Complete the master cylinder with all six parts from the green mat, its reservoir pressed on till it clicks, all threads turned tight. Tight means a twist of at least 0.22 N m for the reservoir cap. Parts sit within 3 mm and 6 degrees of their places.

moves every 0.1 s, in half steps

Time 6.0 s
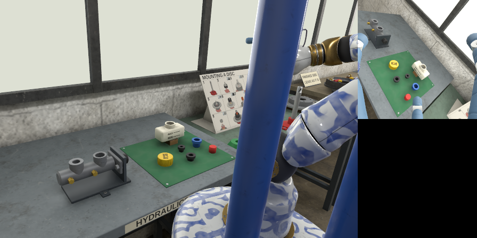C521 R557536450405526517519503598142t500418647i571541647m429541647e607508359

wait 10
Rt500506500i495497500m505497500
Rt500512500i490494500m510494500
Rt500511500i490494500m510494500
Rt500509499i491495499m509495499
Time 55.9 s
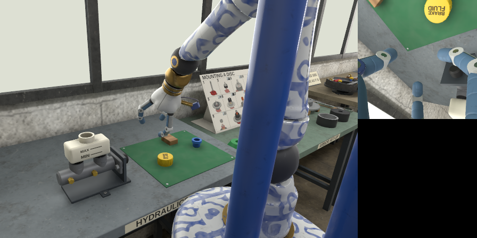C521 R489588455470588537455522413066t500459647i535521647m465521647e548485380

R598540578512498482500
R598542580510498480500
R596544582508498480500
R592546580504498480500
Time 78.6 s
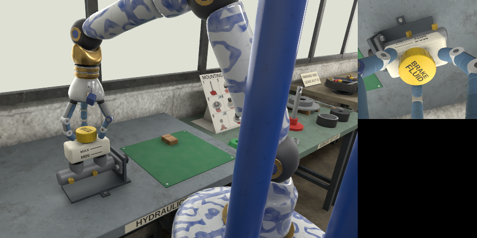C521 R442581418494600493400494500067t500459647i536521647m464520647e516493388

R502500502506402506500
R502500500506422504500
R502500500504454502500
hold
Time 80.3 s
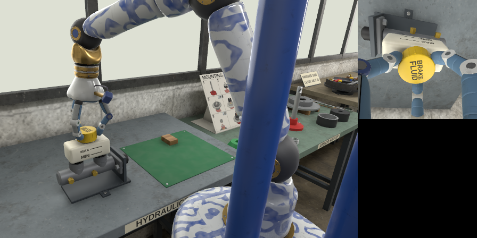C521 R442580418494600493404493472046t500468646i526515646m473516646e516493390

R500502500494594494500
R500500498494608494500
R500500498492614494500i471484484m529483485
R500500498492614494500
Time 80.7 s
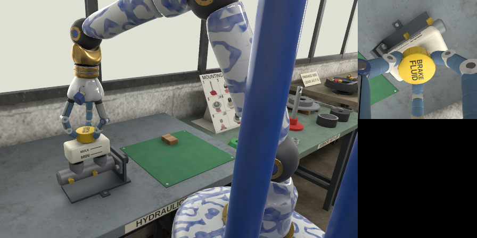C521 R442580418494600494412497547046t500468646i527514646m473516646e516493388

R500500498492614492500
R500500498492614492500
R502500498492614494500
R502500498492614496500
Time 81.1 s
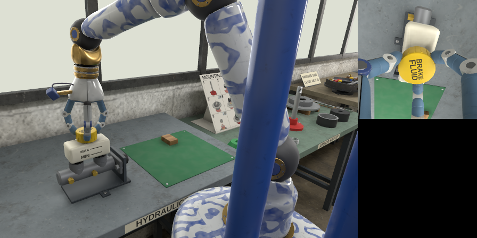C521 R442580418494600495464503593046t500468646i527514646m474516645e514493385

R500502498492614494500
R500502498492612494500
R500502498492612494500
R498502498490614494500
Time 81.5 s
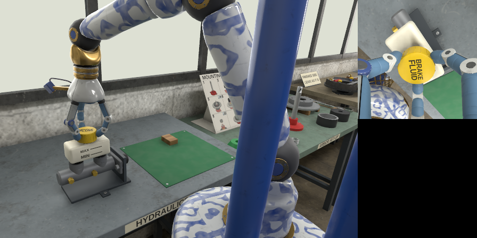C521 R442581418495600497544505590046t500468647i527513646m474516645e513494383

R498502498490614494500
R498504498492610494500
R498504500494602496500
R498504500494586496500
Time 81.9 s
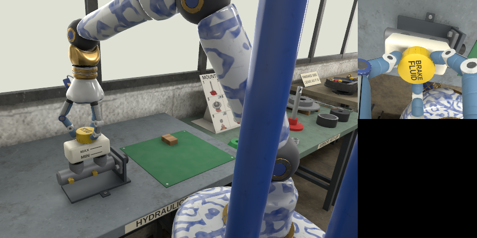C521 R442581418497600496597504525046t500468647i526513645m473515645e510495380

R498506500496564498500
R498506500496550498500
R498506500496546498500
R498506500496544498500
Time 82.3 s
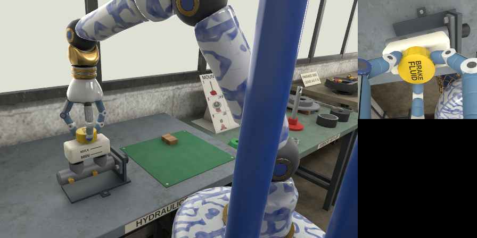C521 R442581418498600495600501492046t500468647i527513645m474516646e509496379

R500506500498544498500
R500506502498540498500
R500506502498528498500
R500500502500490500500
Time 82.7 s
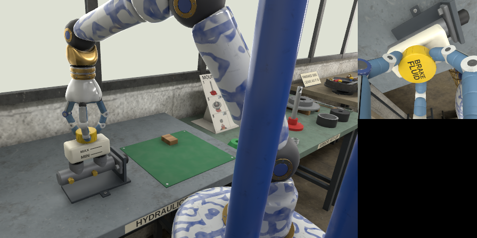C521 R442581418499600495595499467046t500468647i531509645m478520645e508496377

R500500502500480502500
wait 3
Rt500514495i482493494m515489493
Rt500501500i498499500m502499500
R500502502500502500500t500499500i501500500m499500500
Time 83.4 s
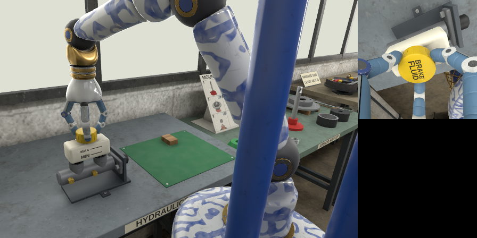C521 R442581418499600496597500476049t500467647i530512645m475519646e508496378

Rt500499500i501501500m499500500
Rt500498500i501501500m499500500
R500496500498502502500t500498500i501501500m499500500
R500476500500500502500t500492500i506506501m491503500
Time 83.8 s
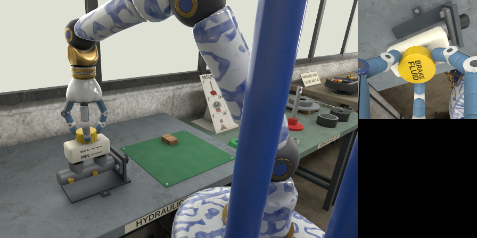C521 R442580418499600495597500475053t500464647i532513645m473520646e508496378

R506452498502498504500t500488500i510510501m484506500
R530428488512498522500t500484500i514512501m482507500
R556420480522498540500t500483500i516512501m483507500
R554440480518500538500t500484500i515511500m485507500
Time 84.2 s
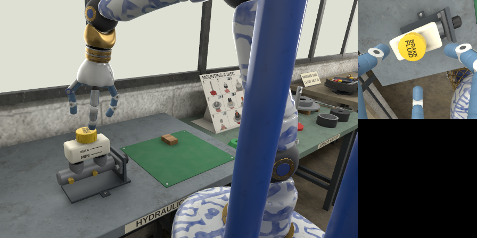C521 R449566415480598505595521477093t500445647i548526647m453527647e528488377

R532472486510500524500
R516490492506500514500
R518486492508500512500
R520484492506500514500e552496494
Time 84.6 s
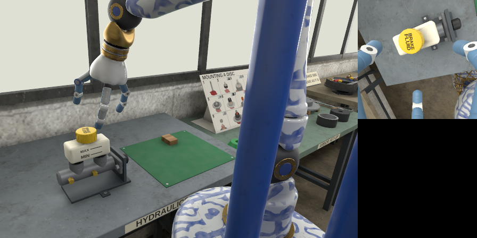C521 R453563414468594511592533479109t500438647i555531646m446531647e546485379

R518484492506498514500e544498474
R520486492508500514500e544498464
R522486490510500514500e544500466
R522490490508500512500
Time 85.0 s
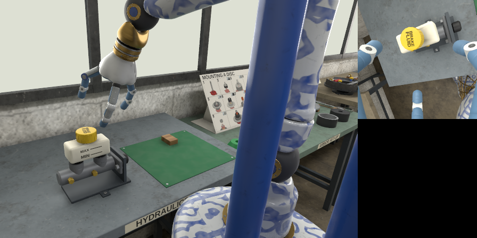C521 R457560412459590516588543481110t500438647i555532646m446531647e555484374

R522498490504500510500
R518500492502500506500
hold
R502500500
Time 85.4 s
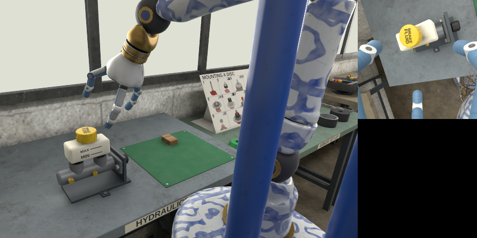C521 R460560411456588518586547482110t500438647i555532646m446531647e561485371

hold
hold
hold
hold
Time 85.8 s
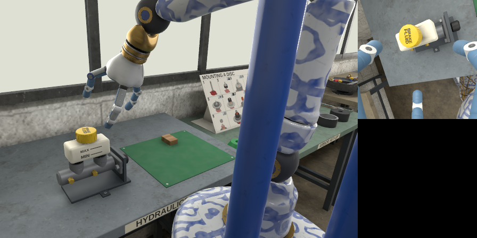C521 R460560411456588517586547481110t500438647i555532646m446531647e561485371

hold
hold
hold
hold
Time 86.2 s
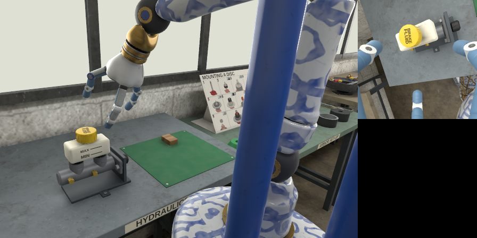C521 R460560411456588517586547481110t500438647i555532646m446531647e561485371

done
